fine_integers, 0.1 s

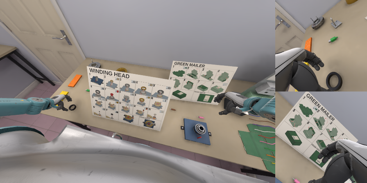R 420 -352 222, 0 0 -100, 100 0 0, 57, tips 15 11 124, 24 83 125, 6 83 125. L 281 588 60, 0 0 -100, -92 -40 0, 63, tips 15 -8 124, 23 -86 125, 6 -86 125. Base. Head 14 55. Camera 105 17 666, 56 14 -82, 24 -97 0
41956,-35240,22196,-22182,-22243,-67,5736,1453,1087,12416,2395,8333,12510,630,8312,12497,28055,58805,6040,26205,-17230,9,6333,1490,-779,12432,2343,-8576,12512,626,-8648,12514,0,0,0,2444,9559

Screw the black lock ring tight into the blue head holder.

41951,-35240,22191,-22182,-22242,-65,5774,1469,1064,12415,2389,8397,12547,627,8400,12498,28201,58842,5691,26210,-17232,6,6348,1506,-715,12433,2341,-8516,12511,629,-8614,12518,10,0,3,2435,9557
